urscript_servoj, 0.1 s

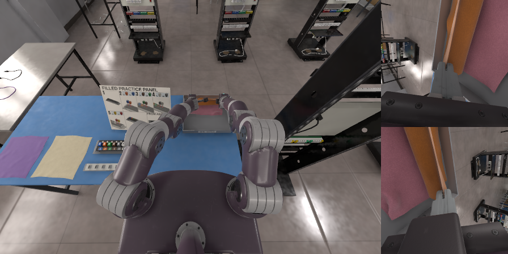R joints 3 56 65 11 53 3 -145, 702 -214 84, 73 1 -69, 69 0 73, 2. L joints -23 67 52 8 -64 19 169, 696 -10 87, 74 1 -67, -67 0 -74, 2. Torso joints 768. Base. Camera 12 -1 848, 52 0 -86, 0 -100 0
servoj([0.0545, 0.9714, 1.1287, 0.1884, 0.9180, 0.0582, -2.5284]) # right
rq_move(249) # right
servoj([-0.4039, 1.1611, 0.9016, 0.1310, -1.1142, 0.3388, 2.9423]) # left
rq_move(249) # left
set_torso([0.768])
set_base([0.000, 0.000, 0.0000])

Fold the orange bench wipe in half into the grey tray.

servoj([0.0565, 0.9450, 1.1923, 0.1815, 0.9089, 0.0522, -2.5275]) # right
rq_move(250) # right
servoj([-0.4120, 1.1385, 0.9617, 0.1241, -1.1156, 0.3369, 2.9573]) # left
rq_move(253) # left
